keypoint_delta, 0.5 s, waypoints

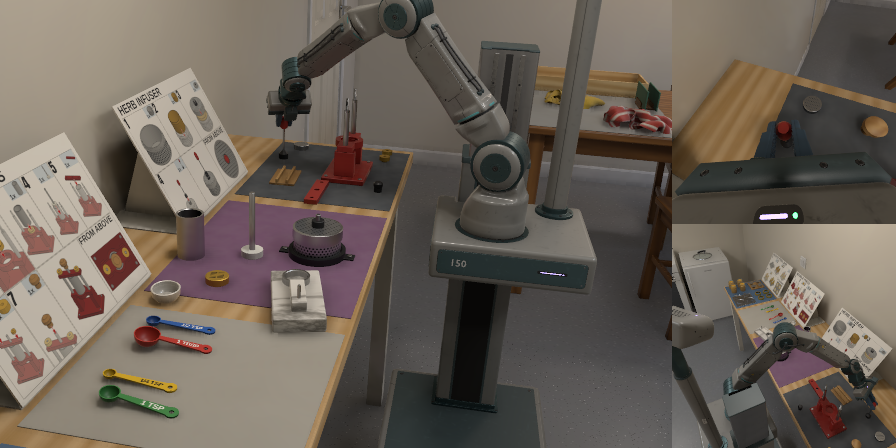R -119 545 1994, -17 72 67, 97 0 25, 20. Base. Camera 651, 2 39 92, 100 -4 0

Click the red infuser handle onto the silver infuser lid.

R523448438497500495457501490 B500500500
